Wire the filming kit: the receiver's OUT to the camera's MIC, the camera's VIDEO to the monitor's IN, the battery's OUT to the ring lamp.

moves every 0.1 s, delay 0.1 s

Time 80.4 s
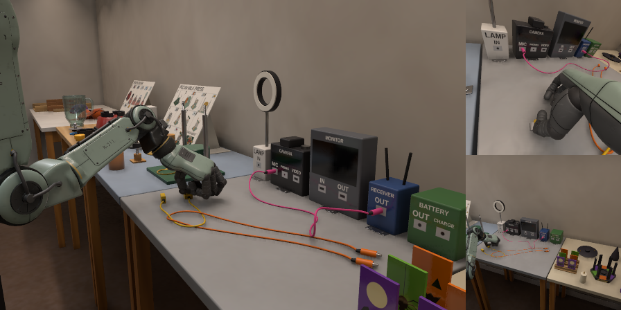C512 R474585502509594533597500475017t521531628i523582631m508552589r487548580e397553414

R499483492t501499501
R498486491t502500500
R499492493
R499497495
R500499498
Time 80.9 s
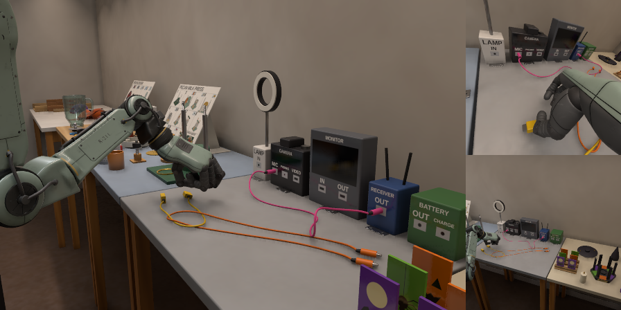C512 R473578498509594533597500475018t522531629i523582631m508552589r487548580e396553412

hold
hold
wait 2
R497501501500494500500
R494504503500488500500
R490507504500479500500
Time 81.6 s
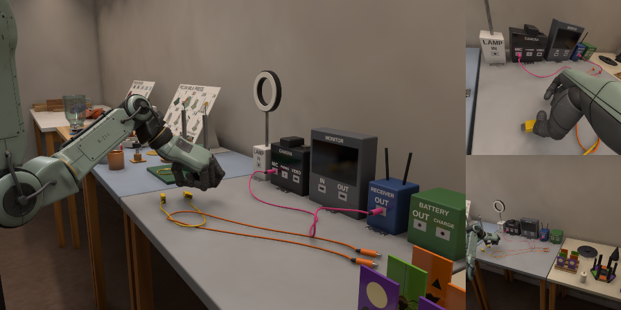C512 R472579498507594533598500481017t522531629i523582631m508552589r487548580e395553410

R487509506500471500500
R487510506501470500500
R489511505501473501500
R493512503501484501500
R496511502501495500500
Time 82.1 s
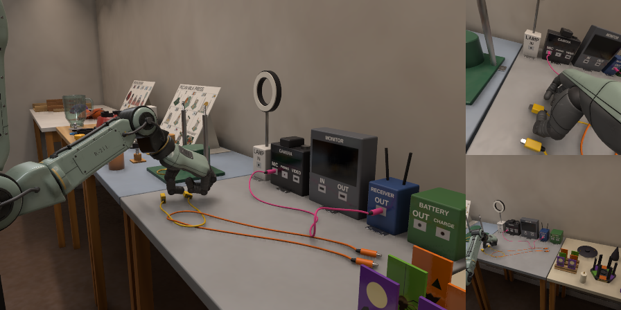C512 R466584501490594532596500528017t522531629i523582631m508552589r487548580e390552405

R498509500500499500500
R500505500t500502500i500498500
R500503500t500505500i500495500
R500501500i501495500
Ri500495500
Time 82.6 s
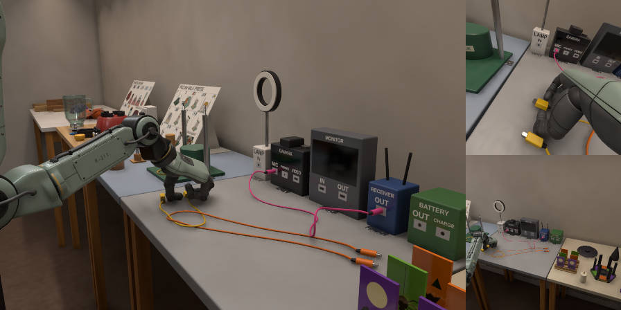C512 R465587501489594532595500530013t522534629i523579631m508552589r487548580e390552404

Ri500495500
Rt500502500i501495500
Rt501502499i501496498
Rt502513494i503487493m500500497r500500497
Rt503523488i504480487m500499496r500500496
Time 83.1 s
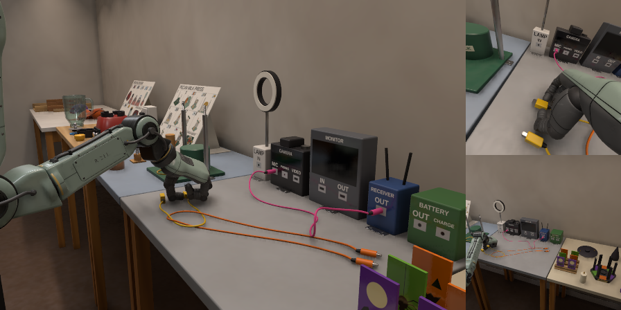C512 R465587501489594532595501530007t523536628i525572629m508552589r487548579e390552404

Rt502519491i503484491m500500496
Rt502517493i502486494m500500496r500500497
Rt501512495i500489496m500500496r500500497
Rt502511495i499490496m500500496r500500497
Rm500500496r500501497
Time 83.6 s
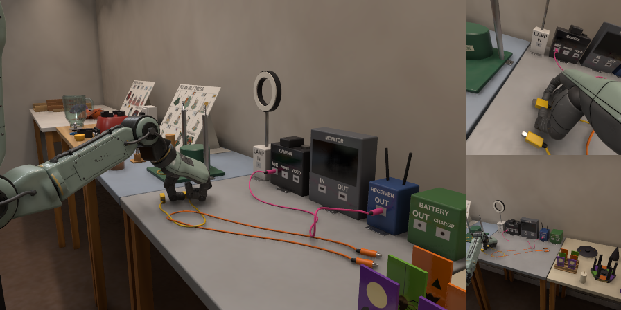C512 R465587501489594532595500530005t522538628i524572630m508552582r487549573e390552404

hold
Rm500500496r500501497
R500499500
R500498500m500501498r500501497
R500494500
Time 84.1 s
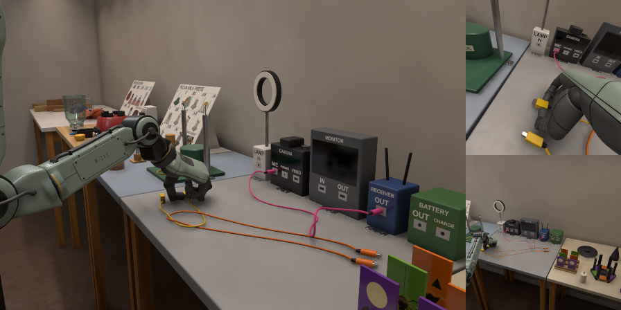C512 R465587501489594532595501530006t522537628i524572630m508552577r487550569e390552404

R500491500
R502486500
R505482500500501500500
R509479499500506500500
R514477497500513500500
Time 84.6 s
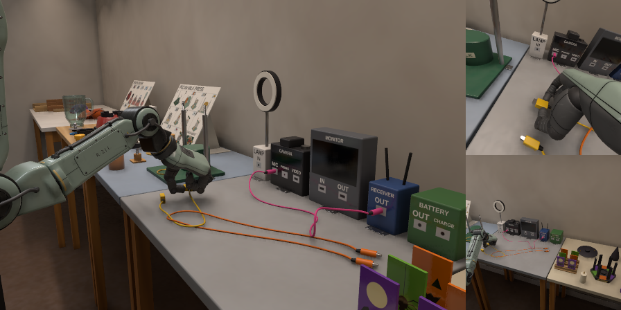C512 R466580501490594533596500529006t522537628i524572630m508553576r487551568e392553407

R520478496500523500500t502513494i502488495m500501499r500501500
R525482496501530500500t503516492i503486493
R529489496501531500500t503519491i503483492
R532495496500529500500t504521489i504481490
R534499495500527500500t504524487i505479488
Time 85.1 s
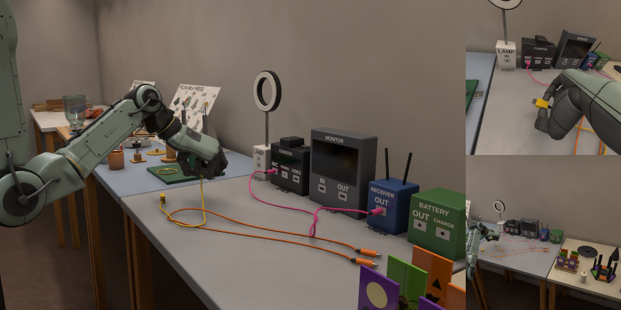C512 R480571499506593536598501481006t522538628i524572630m508554575r487551568e400553418

R535501495500527499500t504526485i505477486
R536503495499528499500t504526486
R535504495499528499500
R535506495500527499500
R533508495500527499500
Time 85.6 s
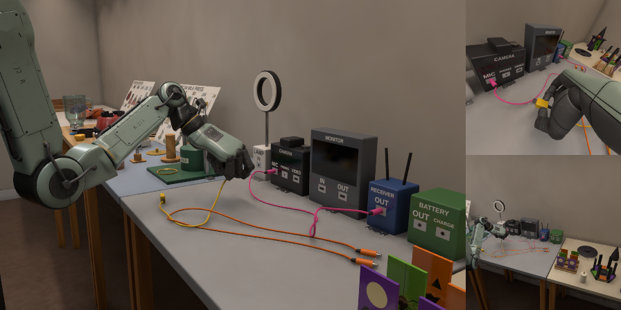C512 R500572495524593528576500435005t522538628i524572630m508554575r487551568e413550434

R528510496500524500500
R523511497500520500500
R517509498499514499500
R510505499499509499500
R504502499500505500500t504524487i505478487
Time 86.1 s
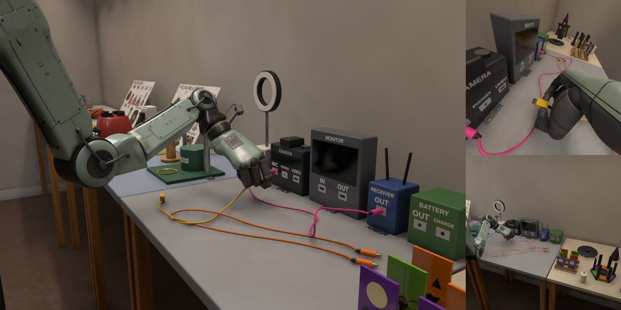C512 R513577493533593517547500412005t522538628i524572630m508554575r487551568e423545444

Rt503520490i503482490m500501499r500501498
Rt503516492i503485493m500501497
Rt502512495i500489495m500501498
Rt503511495m500499500
Ri500490495m500499502r500500501
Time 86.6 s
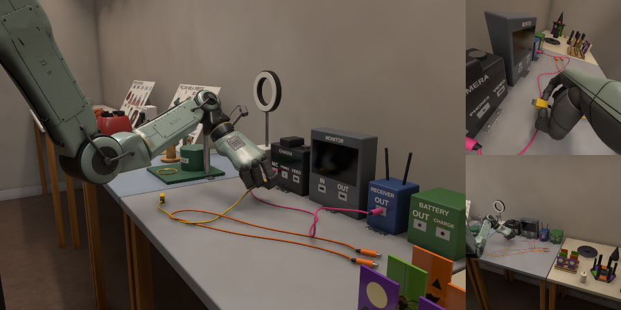C512 R514578493533593517544500410007t522537628i524572630m508555573r486552566e423544445

hold
R500500500
hold
hold
R505500503498500500500
R510501506496500500500
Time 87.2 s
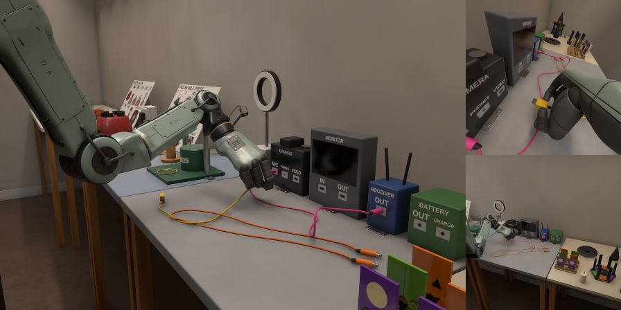C512 R514578493533593516545500410006t523537628i524572630m508554575r486552567e424544446

R518501511494500500500
R524501514492500500500
R526501515491500500500t503513494i502489495m500500501r500499501
R525501514491500500500t503516492i503486493
R520500511494500500500t503519490i503484491
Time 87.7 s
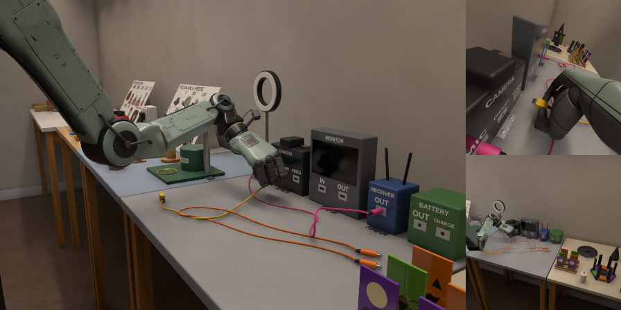C512 R526579499533594503544487411006t523537628i524572630m508554575r487552567e435534459

R515499509t503521489i504481490
R511499506t503524487i504479488
R507499504i504480489
R505500503t502519490i503483491m500500498r500501498
R504500503t503515494i502487494m500501498
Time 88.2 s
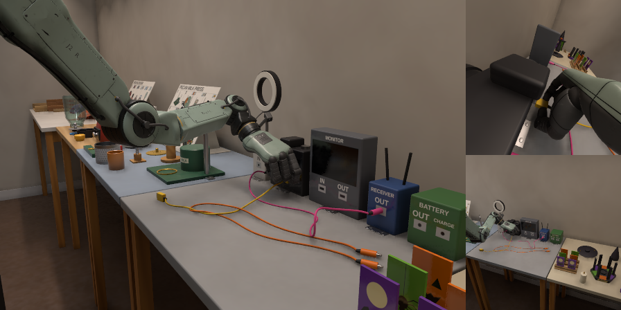C512 R532579503533594499544484412005t523538627i526572630m508554576r486552568e440529463

Rt503514494i498485493m500500499
Rt505516493i497482489r500500501
Rt506519490i502480488m500499501
Rt506523488i505479487
Rt506525487i505477486
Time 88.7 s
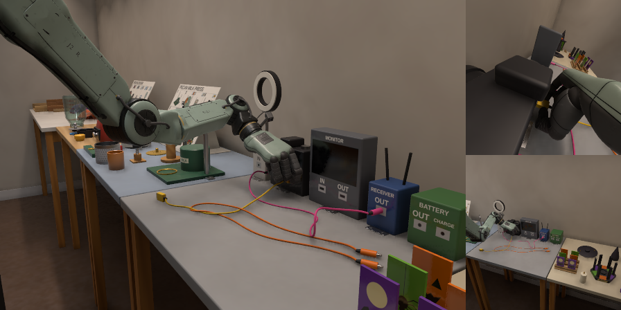C512 R533579503533594500544484412005t522539627i524572630m508554575r486552567e440529463

hold
hold
R503500501501500500500i505477485
R506500503502500501500
R508499504502501501500
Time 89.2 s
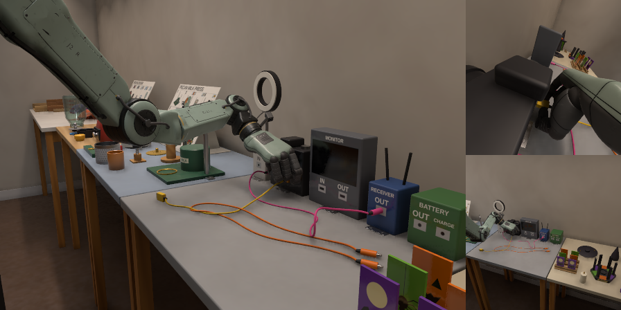C512 R533579503533595501544485412005t521539627i524572630m508554575r486552567e441528463

R509499505502502501500
R510499507502502501500
R510500507501503501500t506524488i505476485
R509498506501502501500
hold
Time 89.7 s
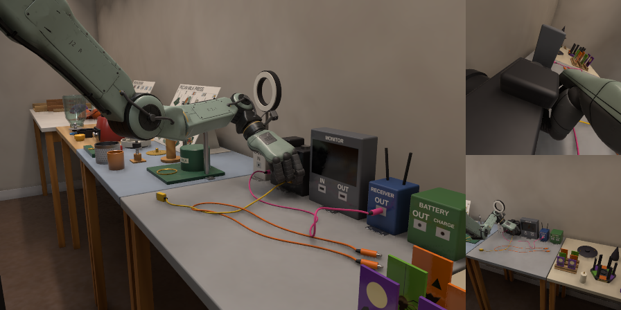C512 R535579504532595501541488409004t518539627i524572630m508554575r486552567e444525466

hold
hold
hold
R505498503500498500500
R503498502499497500500
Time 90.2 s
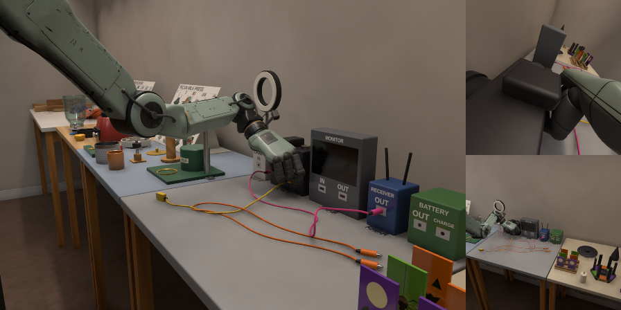C512 R535579504531595502541488410004t518539627i524572630m508554575r486552567e443526465

R502499501499497500500
R501499500499497499500t505518491i504481489
Rt501507497i501493497
Rt499500500i500499500
Rt499499500i500500499
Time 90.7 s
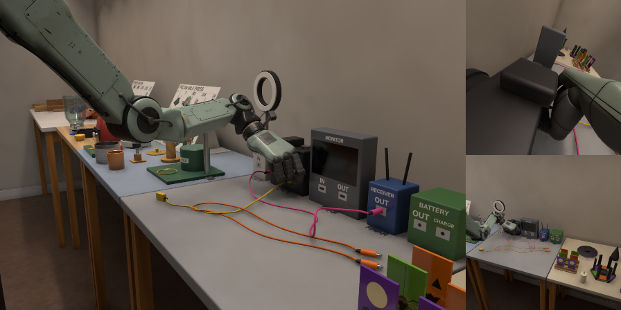C512 R535579504533595502544487411006t518538628i524573631m508554575r486552567e442527464

Ri500500499
Rt500499499i500500499
Rt501497499i500502499
hold
Rt501497500i500502500
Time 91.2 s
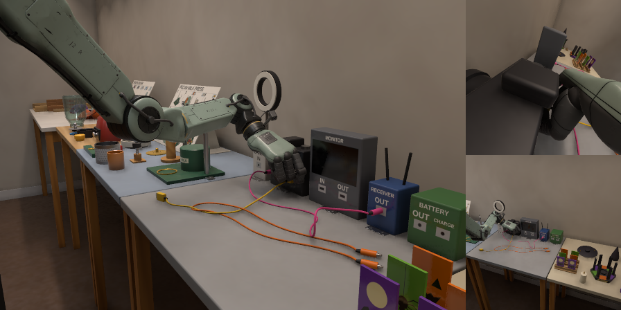C512 R535579504532595502544486411011t518535626i524575629m508554575r486552567e442527464

Rt501499501m500499502r500499502
Rt502501502i500502501m500499507r500497507
Rt503501502m500501508r500497508
Rm500500507r500498508
R499499500t501498500i499502500m500500507r500499505
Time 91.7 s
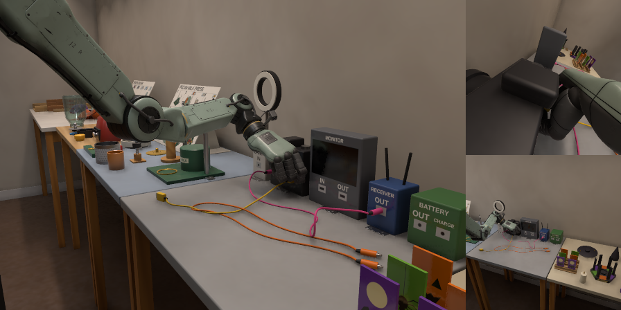C512 R535579504532595502544487411012t521534629i524578630m508553584r487549577e442527464

R497497499t501496500i499504500m500499506r500500504
R493494497t501502500i500498500
R487490495t501504499i501496499r500500501
R480486492t501513495i502488495m500500497r500500498
R470485490t500501500i500499500m500500501r500499500
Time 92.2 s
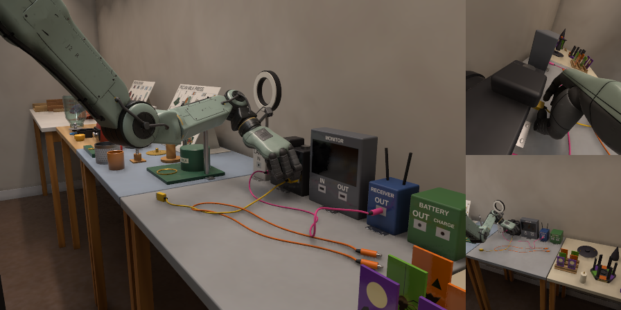C512 R529574502532595502544487411006t522538627i524574629m508552588r487549579e438532461

R463486489499499501500t500501500i500498500m499500500
R467491491500490501500t501508497i501491497m500500498r500500498
R474496494501481501500t500498501i500503501m500500501r500500501
R477498495502477501500
R478498495502476501500r500500502
